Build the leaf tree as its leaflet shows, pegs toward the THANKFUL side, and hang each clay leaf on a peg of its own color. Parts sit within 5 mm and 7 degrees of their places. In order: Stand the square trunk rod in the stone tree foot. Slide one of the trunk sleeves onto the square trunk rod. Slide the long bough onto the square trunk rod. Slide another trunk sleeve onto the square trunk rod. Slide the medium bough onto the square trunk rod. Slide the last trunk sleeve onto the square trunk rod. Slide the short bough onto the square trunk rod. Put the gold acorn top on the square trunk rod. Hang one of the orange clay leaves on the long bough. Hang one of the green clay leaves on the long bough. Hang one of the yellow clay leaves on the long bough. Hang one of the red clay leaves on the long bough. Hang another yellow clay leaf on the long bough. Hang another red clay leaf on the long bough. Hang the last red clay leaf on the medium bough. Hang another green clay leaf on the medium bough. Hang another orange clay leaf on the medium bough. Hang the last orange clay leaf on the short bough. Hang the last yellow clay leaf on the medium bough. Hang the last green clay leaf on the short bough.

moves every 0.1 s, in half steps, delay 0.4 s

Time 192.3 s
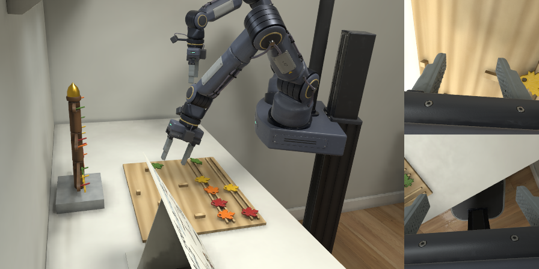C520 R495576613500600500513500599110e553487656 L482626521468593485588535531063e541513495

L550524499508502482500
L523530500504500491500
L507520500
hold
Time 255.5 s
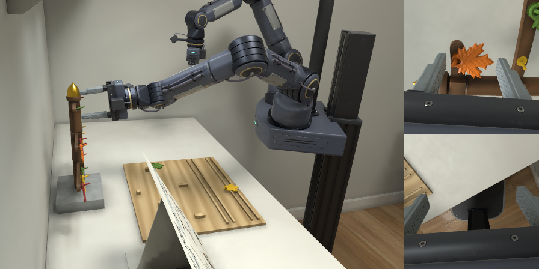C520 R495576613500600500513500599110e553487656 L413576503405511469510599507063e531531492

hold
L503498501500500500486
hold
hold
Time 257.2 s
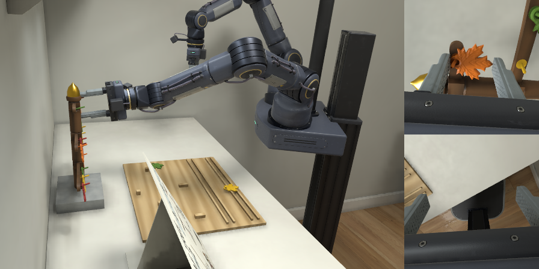C520 R495576613500600500513500599110e553487656 L413576503405511469508599510053e531533492

L504498502496502498500
L503498501496500498500
L503496501496500498500
L504496502496500498500
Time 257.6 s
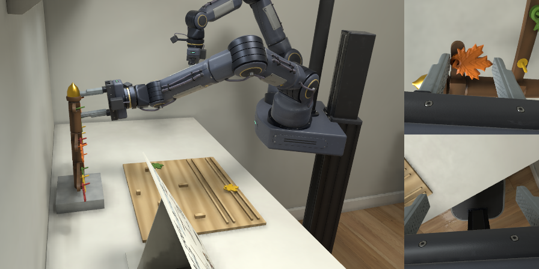C520 R495576613500600500513500599110e553487656 L413576503406512469510599509053e531532492

L504496502496502498500
L504496502496502498500
L503496501
hold
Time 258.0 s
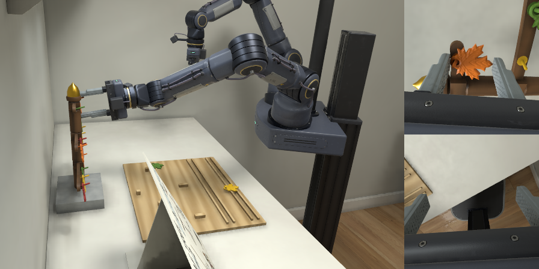C520 R495576613500600500513500599110e553487656 L413576503406513469512599506053e531531492

hold
L502498503500500500510
hold
hold
L503496501
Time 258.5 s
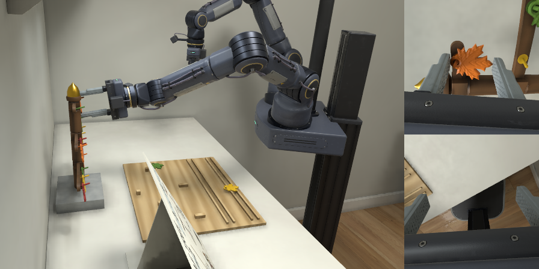C520 R495576613500600500513500599110e553487656 L413576503406514470513599504053e532529493

hold
hold
hold
hold
L521496509
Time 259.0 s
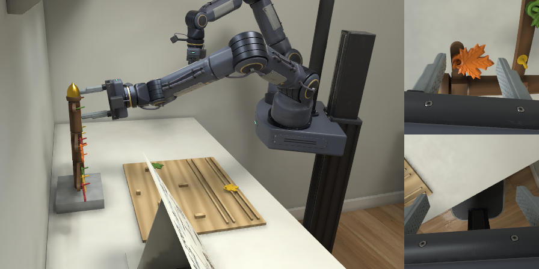C520 R495576613500600500513500599110e553487656 L413576503406514470513599504063e532529493

L543494514
L568498521500500493500e531472489
L585510527503498485500
L588526528507496475500
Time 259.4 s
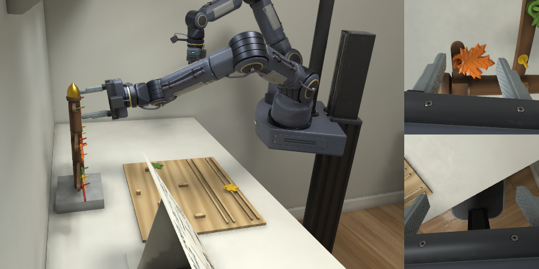C520 R495576613500600500513500599110e553487656 L414576503406514470513599504063e532529493

L585540527507496468500
L584546525507496464500
L583546524507498464500
L586546522507496464500
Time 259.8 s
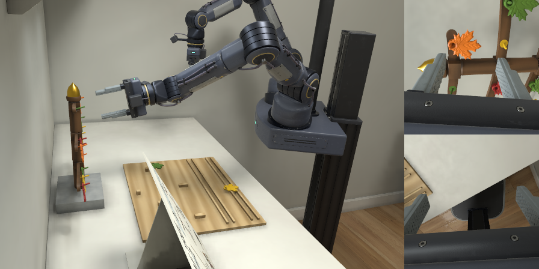C520 R495576613500600500513500599110e553487656 L429577508407522470521598506063e538523491

L590548520508496463500
L591546517508496463500e523466516
L593548513508496463500
L594546506507496464500
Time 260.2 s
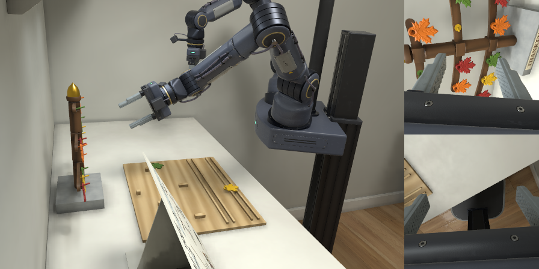C520 R495576613500600500513500599110e553487656 L447587513417546469545588511063e544511494

L596548502508496463500
L600548497508496463500
L601546495507498464500e524484505
L602546492508498465500e521490500
